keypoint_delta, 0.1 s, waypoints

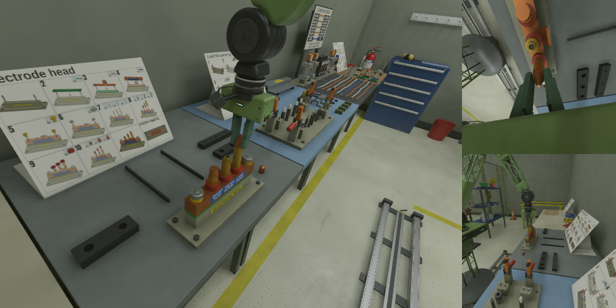R 54 281 466, 0 100 0, -79 0 61, 19. Base. Camera 446, 7 55 83, 99 -12 0

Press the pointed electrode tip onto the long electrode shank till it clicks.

R500498500485501512515501488 B500500500
